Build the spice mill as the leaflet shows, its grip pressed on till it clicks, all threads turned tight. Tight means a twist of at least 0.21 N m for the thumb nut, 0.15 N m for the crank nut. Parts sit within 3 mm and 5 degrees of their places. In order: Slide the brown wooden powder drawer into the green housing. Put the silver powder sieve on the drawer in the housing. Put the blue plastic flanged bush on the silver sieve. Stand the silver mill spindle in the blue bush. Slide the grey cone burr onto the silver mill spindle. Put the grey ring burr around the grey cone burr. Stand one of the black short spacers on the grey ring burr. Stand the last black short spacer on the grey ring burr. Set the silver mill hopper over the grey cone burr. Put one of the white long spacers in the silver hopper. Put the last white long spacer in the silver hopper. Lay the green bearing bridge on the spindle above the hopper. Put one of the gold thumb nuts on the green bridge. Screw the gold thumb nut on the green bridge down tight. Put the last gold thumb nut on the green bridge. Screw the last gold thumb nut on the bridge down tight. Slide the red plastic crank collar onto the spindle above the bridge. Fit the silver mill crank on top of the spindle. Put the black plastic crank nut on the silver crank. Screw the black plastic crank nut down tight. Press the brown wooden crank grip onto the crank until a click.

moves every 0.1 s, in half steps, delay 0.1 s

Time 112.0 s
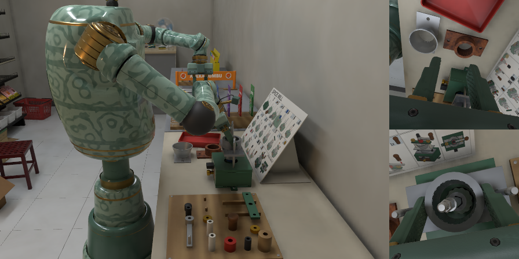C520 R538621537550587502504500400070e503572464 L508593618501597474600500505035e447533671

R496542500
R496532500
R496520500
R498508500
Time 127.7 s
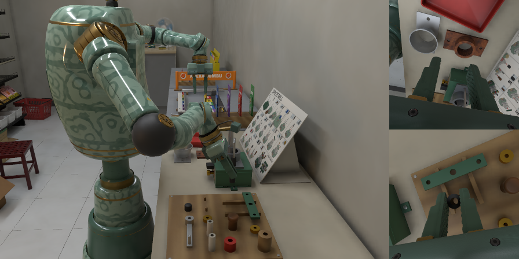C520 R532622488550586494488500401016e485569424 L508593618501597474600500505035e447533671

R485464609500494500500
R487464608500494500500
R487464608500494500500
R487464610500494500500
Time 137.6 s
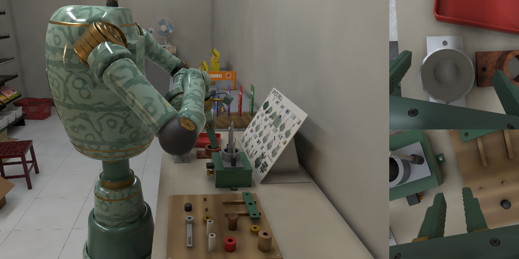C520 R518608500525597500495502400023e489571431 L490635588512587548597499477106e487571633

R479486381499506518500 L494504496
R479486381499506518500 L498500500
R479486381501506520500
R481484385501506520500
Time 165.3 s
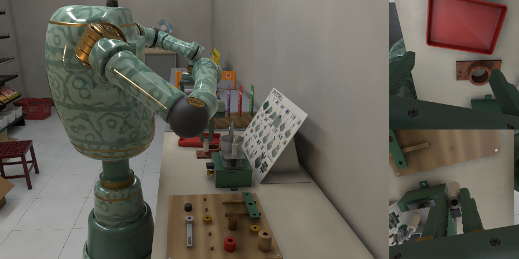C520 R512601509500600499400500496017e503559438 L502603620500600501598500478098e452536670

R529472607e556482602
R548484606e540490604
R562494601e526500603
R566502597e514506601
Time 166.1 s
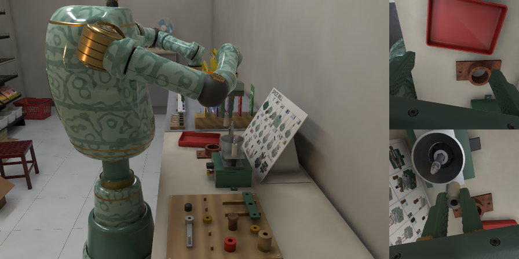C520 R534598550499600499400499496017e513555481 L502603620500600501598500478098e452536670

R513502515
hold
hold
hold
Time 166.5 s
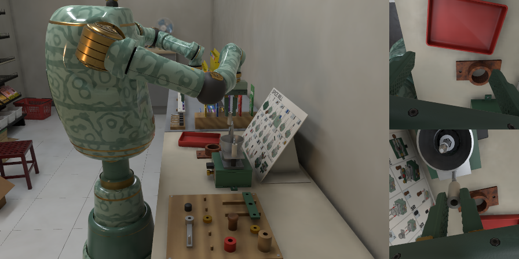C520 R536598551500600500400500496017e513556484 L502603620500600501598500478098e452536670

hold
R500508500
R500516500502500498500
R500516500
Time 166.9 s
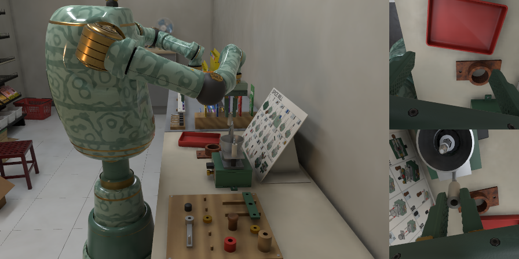C520 R536600552500600500400500496017e512557484 L502603620500600501598500478098e452536670

R500512498
R500506500
R498502500
R498500500
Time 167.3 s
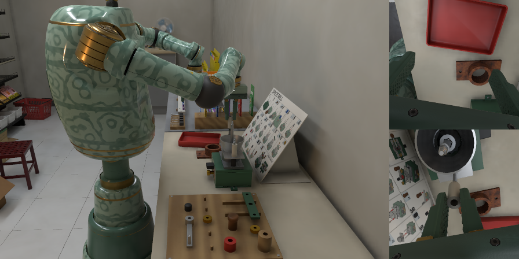C520 R536601552501600501400501496017e512558483 L502603620500600501598500478098e452536670

hold
R500502500
R500516500
R498528500
R498522498
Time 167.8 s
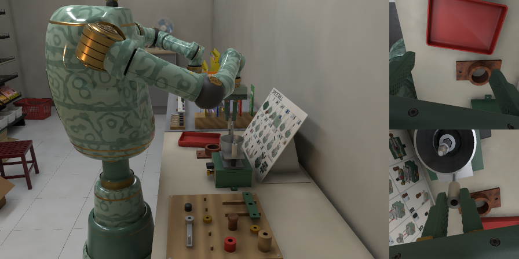C520 R536604552500600501400501496017e511560484 L502603620500600501598500478098e452536670

hold
R500500500
hold
R500502500
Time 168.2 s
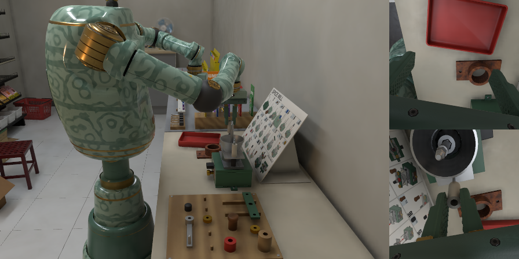C520 R536606552501600501400501496017e510561484 L502603620500600501598500478098e452536670

R500516500
R500534500
R498544500
R498546498
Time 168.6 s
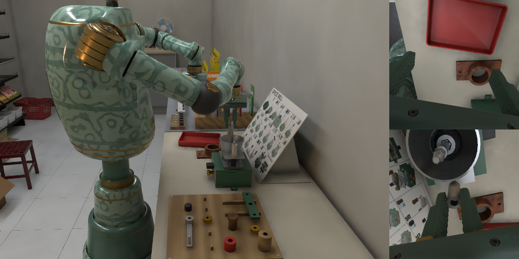C520 R536613552501600501400501496017e508565484 L502603620500600501598500478098e452536670

R500534498
R500522500
R500510500
hold
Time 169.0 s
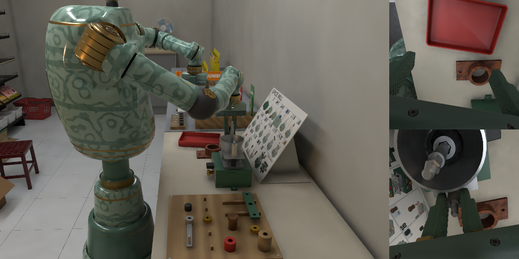C520 R536618552501600501400501496017e507567484 L502603620500600501598500478098e452536670

hold
R500502500500500500525
hold
hold
hold
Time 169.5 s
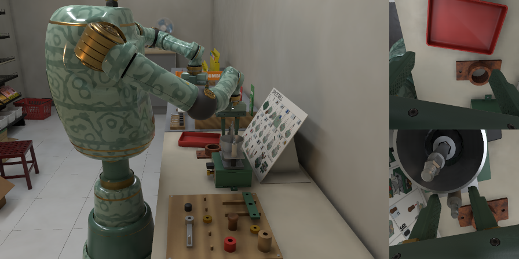C520 R536618552501600501400501496042e507567484 L502603620500600501598500478098e452536670

R498482500
R498456500
R501446482
R504452450e514484455
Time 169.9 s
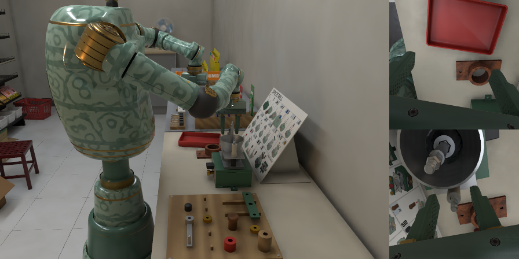C520 R536612551501600501400501496042e509564482 L502603620500600501598500478098e452536670

R505466420e509492428
R508484400498500502500e502498410
R509496390e494502404
R509502388e484504403
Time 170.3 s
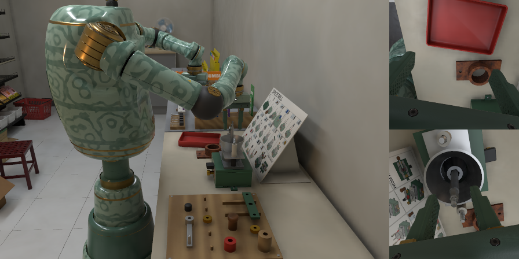C520 R537607533501600500400501496042e509563464 L502603620500600501598500478098e452536670

R511514390
R512534396
R514552405
R516566413
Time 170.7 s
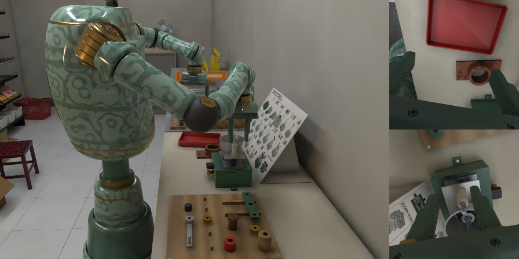C520 R540610513500600500400500496042e505566450 L502603620500600501598500478098e452536670

R517574419
R517576421
R515574421
R515572423500500500500
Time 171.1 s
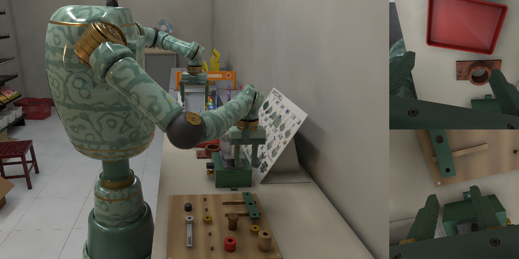C520 R543626495500600500400500496042e495572440 L502603620500600501598500478098e452536670

R515564433
R510550448
R507530468
R503512486
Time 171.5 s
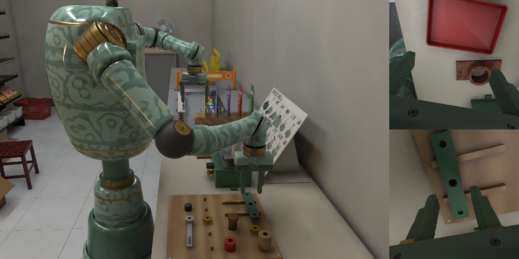C520 R547641479499600500400499496042e489576436 L502603620500600501598500478098e452536670

hold
hold
hold
hold
R498518508
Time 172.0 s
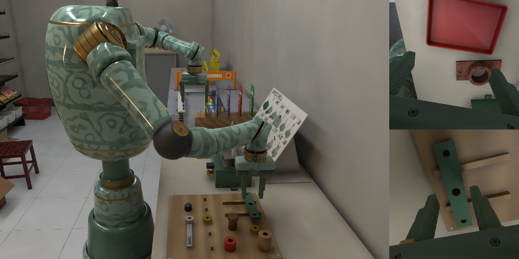C520 R547641478500600500400500496042e489576436 L502603620500600501598500478098e452536670

R497538516
R497546514
R498540504
R498522500
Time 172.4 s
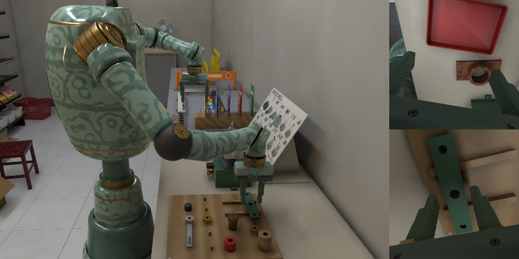C520 R547648481500600500400500496042e489578439 L502603620500600501598500478098e452536670

hold
hold
R500500500500500500460
R500500500500500500460
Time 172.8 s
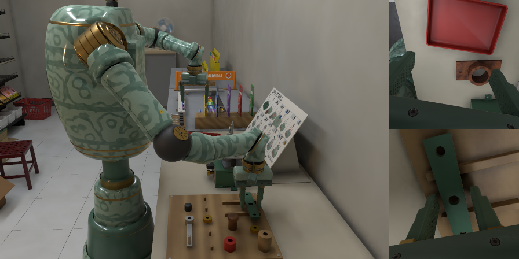C520 R546651480500600500400500496042e488579440 L502603620500600501598500478098e452536670

R500498500500500498460
R500498500500500498490
R498494500500500500490
R498472502500500500490
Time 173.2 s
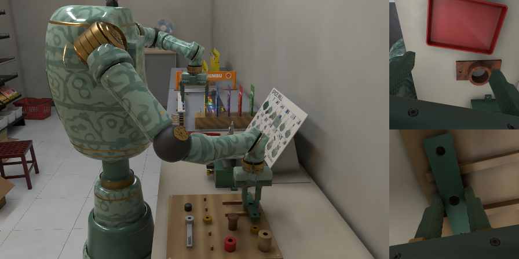C520 R546651481500600500400500496028e488579440 L502603620500600501598500478098e452536670

R500444506e503490486
R497418522
R492404542
R490398554
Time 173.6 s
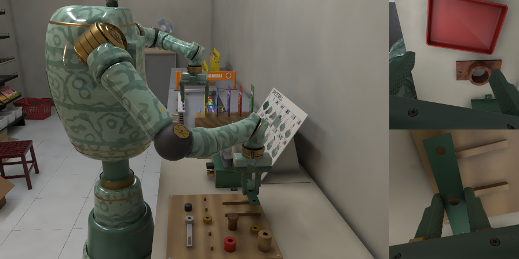C520 R546638484501600500400501496028e489577438 L502603620500600501598500478098e452536670

R487398560
R489396562
R489396562
R487396564
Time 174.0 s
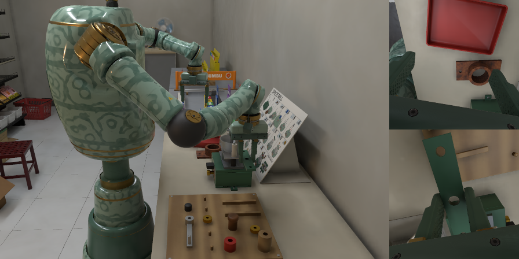C520 R544616497501600500400501496028e497570439 L502603620500600501598500478098e452536670

R487402568
R484422585
R482446601e543466574
R479474611e532486587
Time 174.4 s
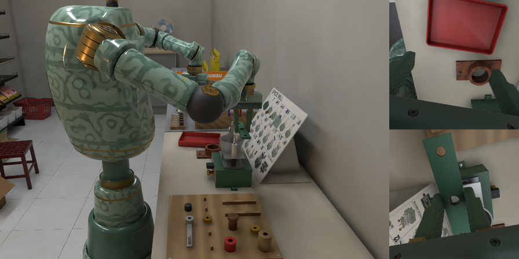C520 R540596516500600500400500496028e510556452 L502603620500600501598500478098e452536670

R479494609e522496591
R482500591
R487500566
R493500534
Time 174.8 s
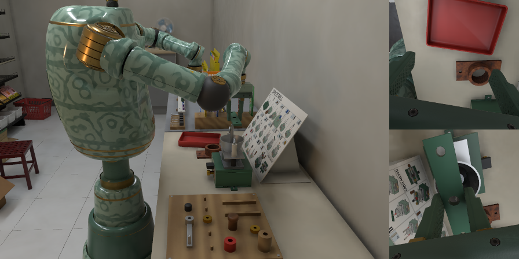C520 R537596535500600500400500496028e513555466 L502603620500600501598500478098e452536670

R498500510
hold
hold
R500514498
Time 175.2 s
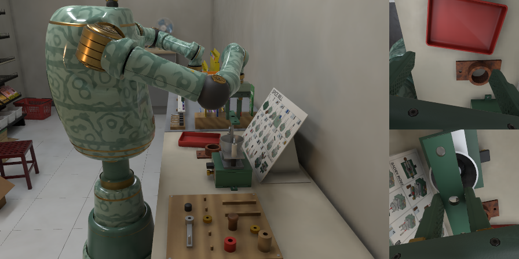C520 R536596537500600500400500496028e514555470 L502603620500600501598500478098e452536670

R498532498500500502500
R498542498
R498540498
R498530500
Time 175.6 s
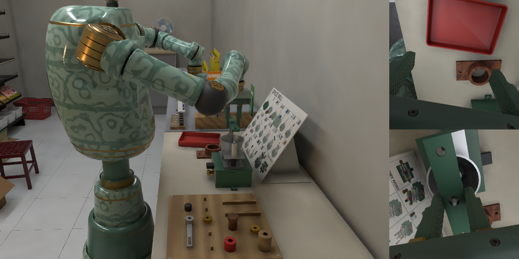C520 R536604537499600500400499496028e512559470 L502603620500600501598500478098e452536670

R500516500
hold
hold
R498498500
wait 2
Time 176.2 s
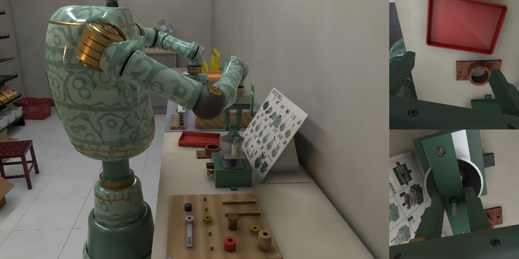C520 R536607537499600500400499496028e511562470 L502603620500600501598500478098e452536670

hold
R500502500
R500506500
R500508500
R498508500e494512504
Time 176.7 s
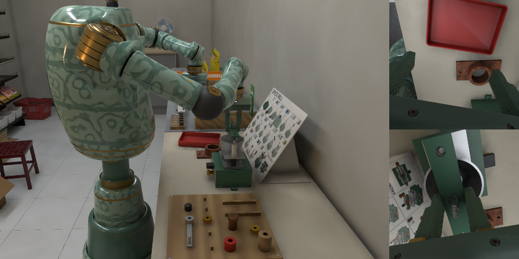C520 R536608537499600500400499496028e510563470 L502603620500600501598500478098e452536670

R498508500
R500506500
R500502500
hold
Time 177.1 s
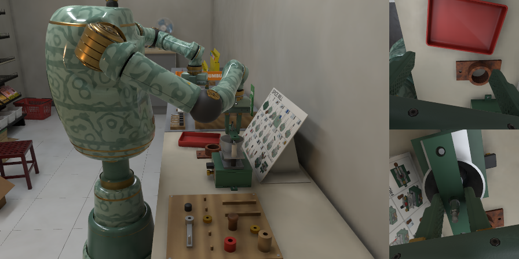C520 R537610537499600500400499496028e509565471 L502603620500600501598500478098e452536670

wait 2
R498512500
R500526500
R500524500
R500514500
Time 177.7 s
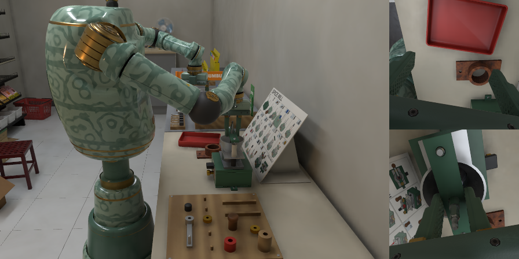C520 R536614537499600500400499496028e508567471 L502603620500600501598500478098e452536670

hold
hold
hold
R498500498500500500510
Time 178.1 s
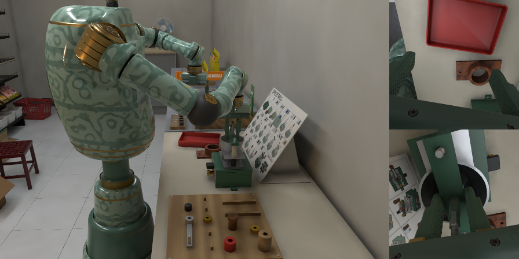C520 R536615537499600500400499496028e507568471 L502603620500600501598500478098e452536670

hold
hold
R500498500
R500484500
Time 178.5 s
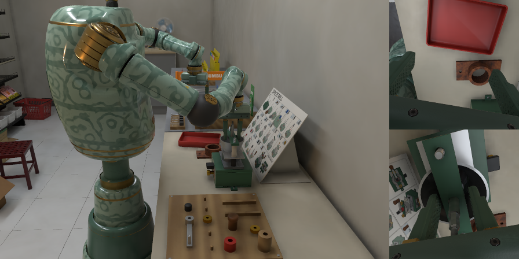C520 R536615537499600500400499496038e507568471 L502603620500600501598500478098e452536670

R500456500
R498432500
R498416500
R493436480498490500500e517462479
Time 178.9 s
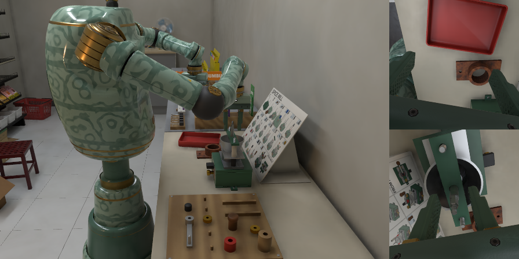C520 R536605537500600500400500496038e510562470 L502603620500600501598500478098e452536670

R482480443498474500500e494500446
R474516413500462500500e474528417
R470536399500456502500e460540406
R470544397500452502500e448546408
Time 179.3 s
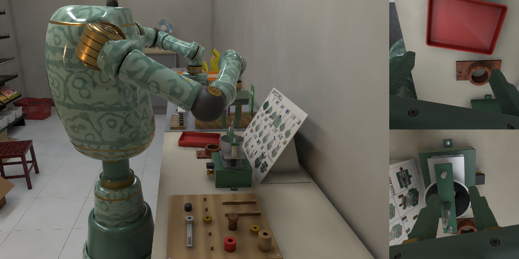C520 R532601524500600500403500476038e510560459 L502603620500600501598500478098e452536670

R468546401500452500500e438544411
R468550403500452500500e429542419
R470554403498452502500e423540427
R472560407498454500500e419536434
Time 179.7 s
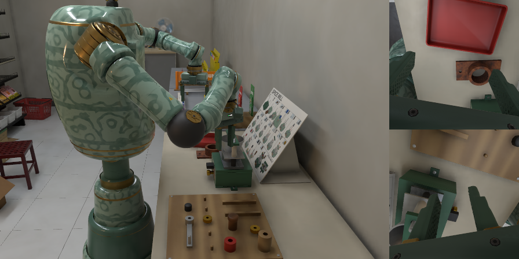C520 R525613500500600500421500439038e492572436 L502603620500600501598500478098e452536670

R474566411500454500500e416532440
R474568415500452500500
R474570415498452500500
R474568417498454500500
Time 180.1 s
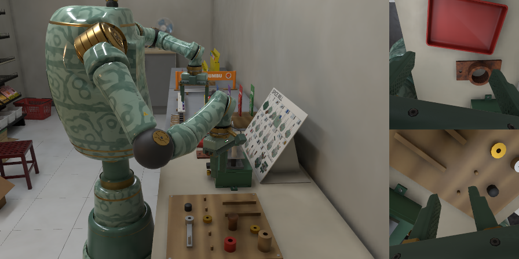C520 R520628481500600500447500415038e474577424 L502603620500600501598500478098e452536670

R474568417500454500500
R479558427500460500500
R484546445500468500500
R489528466500478500500
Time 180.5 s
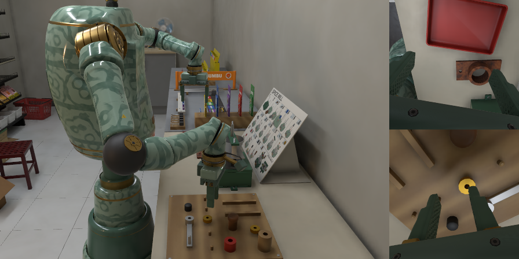C520 R515640466499600500471500404038e464576417 L502603620500600501598500478098e452536670

R495510486
R498502498
hold
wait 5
R490518504
